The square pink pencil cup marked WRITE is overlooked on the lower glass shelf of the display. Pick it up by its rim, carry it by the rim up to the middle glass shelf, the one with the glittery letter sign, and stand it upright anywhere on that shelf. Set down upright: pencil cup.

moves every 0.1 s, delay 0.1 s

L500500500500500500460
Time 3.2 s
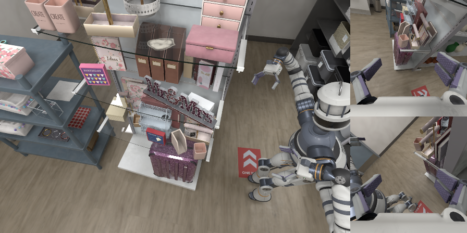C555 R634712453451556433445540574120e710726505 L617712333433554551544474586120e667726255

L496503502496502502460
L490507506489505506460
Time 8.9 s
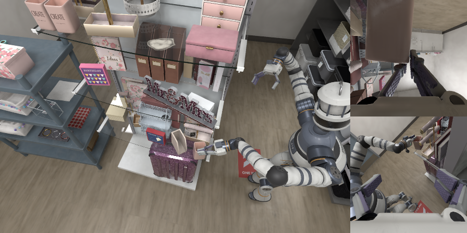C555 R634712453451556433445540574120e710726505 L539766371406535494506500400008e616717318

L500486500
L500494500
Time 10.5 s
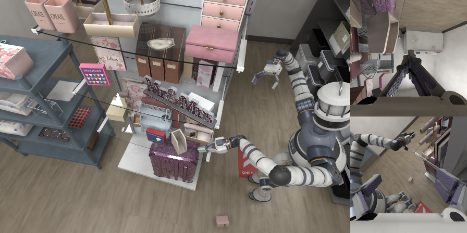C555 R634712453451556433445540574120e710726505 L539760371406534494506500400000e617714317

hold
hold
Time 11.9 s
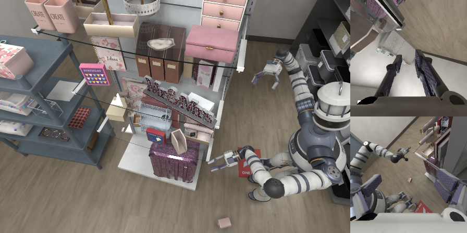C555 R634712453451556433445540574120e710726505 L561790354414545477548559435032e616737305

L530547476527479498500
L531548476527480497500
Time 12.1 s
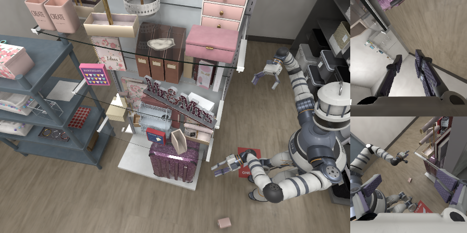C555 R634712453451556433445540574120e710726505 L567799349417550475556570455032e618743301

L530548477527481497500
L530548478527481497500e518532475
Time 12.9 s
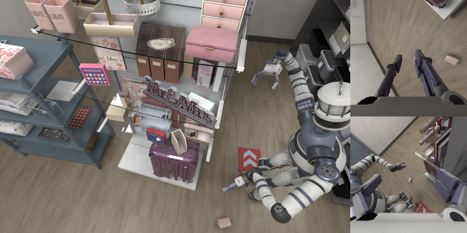C555 R634712453451556433445540574120e710726505 L590838332436575480563565542032e633764283

L528549481521478496500
L528549481520477496500e523520488
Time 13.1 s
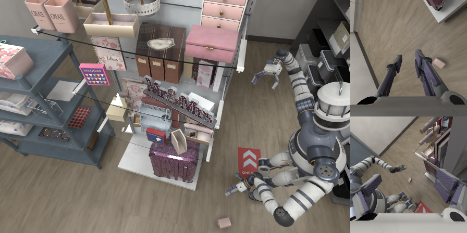C555 R634712453451556433445540574120e710726505 L595847328441579483557556560032e637767281

L529549482519476496500
L529549482518475496500
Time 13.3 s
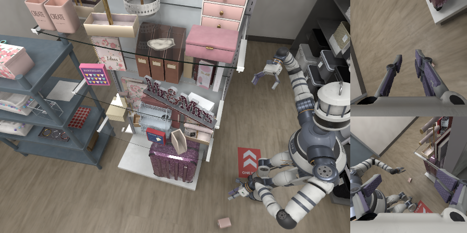C555 R634712453451556433445540574120e710726505 L599855326445582484550548572032e639770280

L528548483518474496500
L529548483517474495500
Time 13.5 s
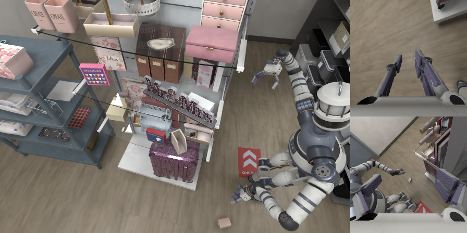C555 R634712453451556433445540574120e710726505 L607867321451586485533534588032e645775278

L528547483517474495500
L527546484516474495500
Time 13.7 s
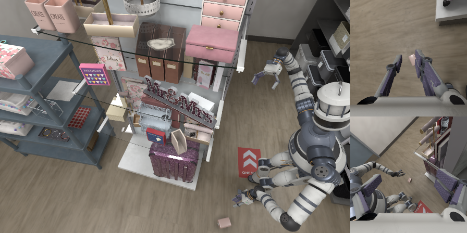C555 R634712453451556433445540574120e710726505 L612877318456589487517522596032e649779278

L524541486514477496500
L521534489511481497500
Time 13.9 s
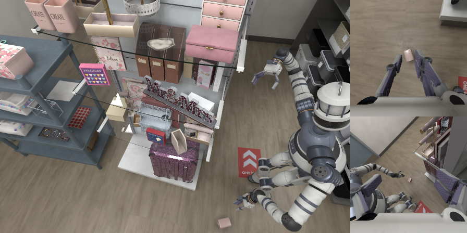C555 R634712453451556433445540574120e710726505 L618887315461592490500511599032e652782279

L517527491509485497500
L513520493507488498500
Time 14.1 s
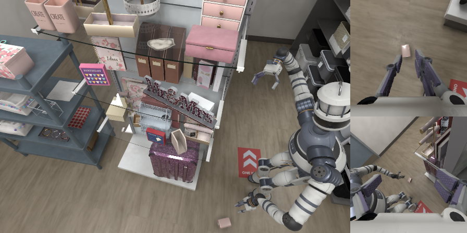C555 R634712453451556433445540574120e710726505 L621892313464593491491506599032e654784280

L507511495
L503504498501498499500
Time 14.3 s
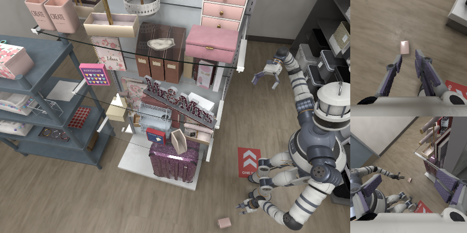C555 R634712453451556433445540574120e710726505 L623896311466594493482501598032e655786280

hold
L500500500500500500500
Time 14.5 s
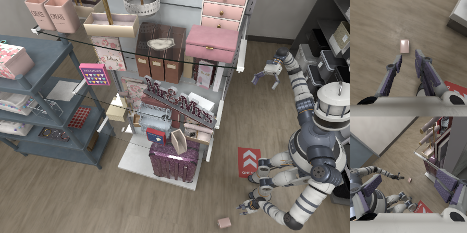C555 R634712453451556433445540574120e710726505 L624897311467594493480500598032e656786280

hold
hold
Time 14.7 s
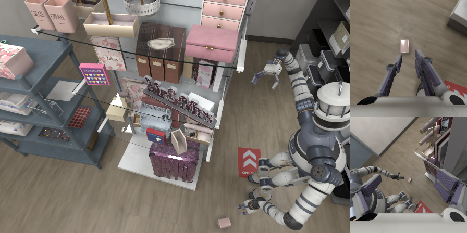C555 R634712453451556433445540574120e710726505 L624897311467594493480500598032e656786280

hold
R499502500 L501501500
R499506500500500499500e499505500 L503506500500500499500e501505500
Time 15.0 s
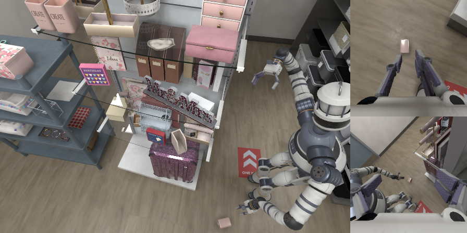C555 R634712453451556433445540574120e710726505 L624897311466594493480500598032e656786280

R498512501e497511501 L504512500e499510499
R498517501500500499500e495518501 L505517500e496516498
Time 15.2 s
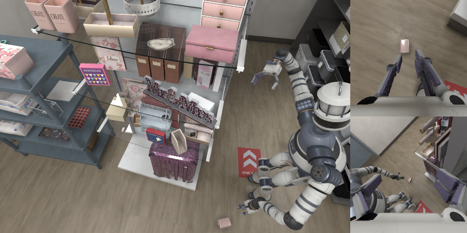C555 R634714453451557433446540574120e709728505 L625899311467594493480500598032e656788281

R499520500e494524502 L502519500500500500500e494520496
R500524500e494528502 L501523499e494523497
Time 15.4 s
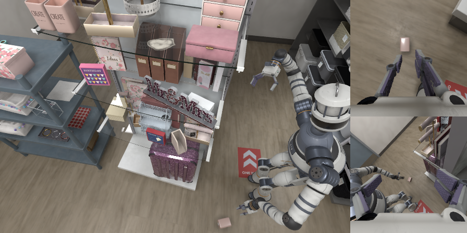C555 R633717454451557434446540574120e708733505 L626903311468594493480500598032e655792280

R500526500e497530502 L499526499500500500500e494525500
R500525500e498527501 L498525500e495524501
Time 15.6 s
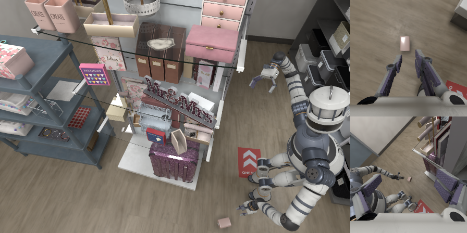C555 R633721453451557434446540574120e708736506 L626906311468595493480500598032e654795280

R500522499e497525501 L499523501e496523499
R501522499e497525501 L499522500e496523498
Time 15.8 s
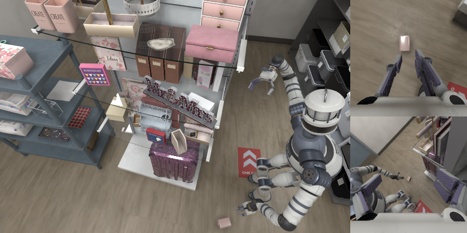C555 R633728454451557434446540574120e707744506 L626913311468595493480500598032e653802280

R501522500e497525501 L499522500e497523498
R501522500e497525501 L498522501e497523499
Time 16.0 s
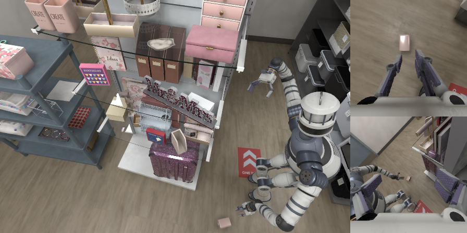C555 R634732453451557434446540574120e707749506 L626917310468595493480501598032e652807280

R500522500e497525501 L499522500e497523500
R500521500e498523501 L499521500e497521500
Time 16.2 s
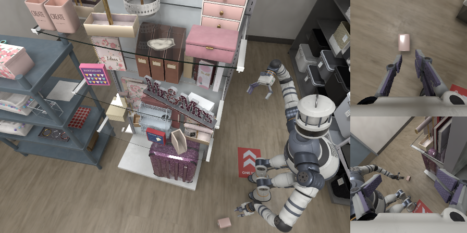C555 R634737453451557434446540574120e706754506 L626922311468595493480500598032e652811280

R500520500e498522501 L499520500e498520500
R500519500e499521500 L499520501e498520500
